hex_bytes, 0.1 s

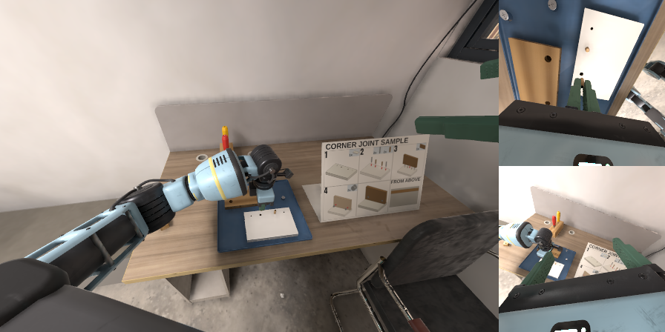R 266 70 213, -29 40 87, 79 -42 46, 110. L 44 496 356, 0 100 1, 11 1 -99, 6. Base. Camera 579, 0 66 76, 100 0 0

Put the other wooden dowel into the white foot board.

8008008008008008000007FE7FD855800800800FFF800800800
